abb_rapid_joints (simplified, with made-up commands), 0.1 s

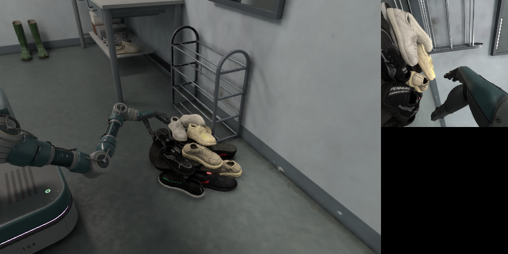R joints 47 3 -52 75 -30 -84 26, 695 -30 286, 35 -67 -65, 93 18 32, 96, tips 15 -10 124, 21 99 126, 4 103 125, -13 104 122, -28 103 103. Torso joints 51. Base. Camera 178 -1011 1057, 48 67 -57, 82 -57 2
MoveAbsJ [47.5,2.6,-52.3,75.3,-30.1,-83.5,26.0], v10, fine, tool0;
g_MoveTo 95.7;
Set_thumb [14.7,-9.6,123.8];
Set_index [20.8,98.9,126.3];
Set_middle [3.9,103.4,125.1];
Set_ring [-12.6,103.5,121.5];
Set_little [-28.3,102.5,103.2];
Set_torso [50.6];
Set_base [0.0,0.0,0.0];

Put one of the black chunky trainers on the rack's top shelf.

MoveAbsJ [47.4,2.7,-51.8,75.1,-29.0,-83.1,25.7], v20, fine, tool0;
g_MoveTo 96.0;
Set_thumb [14.7,-9.7,124.0];
Set_index [21.0,102.9,125.3];
Set_middle [3.9,103.1,125.1];
Set_ring [-12.6,103.7,121.8];
Set_little [-28.3,102.9,103.7];
